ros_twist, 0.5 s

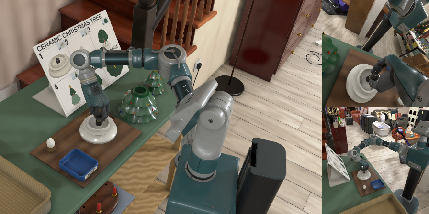R 446 -353 92, 1 -1 -100, -80 60 -1, 19, tips 16 25 124, 23 58 124, 6 60 125, -10 43 56, -22 42 51. Camera 84 654 1075, 10 -75 -65, -97 -23 11

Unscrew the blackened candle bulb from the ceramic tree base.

twist: {linear: {x: 0.001, y: -0.003, z: 0.004}, angular: {x: 0.00, y: -0.01, z: 0.00}}
gripper: {position: 0.004}
thumb: {thumb_x: 0.000, thumb_y: 0.000, thumb_z: 0.000}
index: {index_x: 0.000, index_y: 0.000, index_z: 0.000}
middle: {middle_x: 0.000, middle_y: 0.000, middle_z: 0.000}
ring: {ring_x: 0.000, ring_y: 0.000, ring_z: 0.000}
little: {little_x: 0.000, little_y: 0.000, little_z: 0.000}
